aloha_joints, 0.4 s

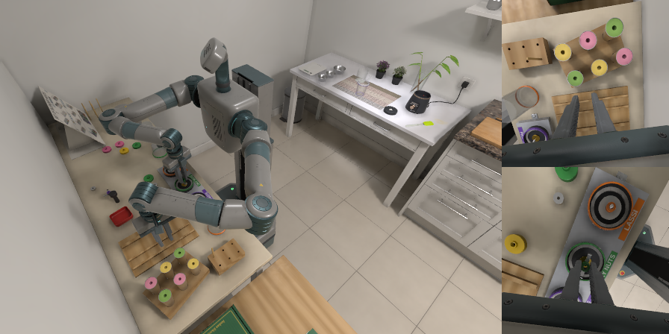R joints 86 7 -88 128 -92 94 16, 359 44 73, 0 0 -100, -97 -26 0, 17. L joints 98 57 -86 104 -83 99 -42, 581 356 176, 0 -1 -100, 100 0 0, 27. Torso joints 675. Base. Camera 632 909 1048, -44 -53 -72, -78 63 0
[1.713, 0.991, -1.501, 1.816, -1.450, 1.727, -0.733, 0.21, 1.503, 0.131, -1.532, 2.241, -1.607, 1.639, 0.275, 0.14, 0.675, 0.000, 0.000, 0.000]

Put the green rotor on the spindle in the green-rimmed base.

[1.713, 0.991, -1.501, 1.816, -1.450, 1.728, -0.733, 0.21, 1.469, 0.133, -1.569, 2.237, -1.660, 1.626, 0.269, 0.00, 0.675, 0.000, 0.000, 0.000]
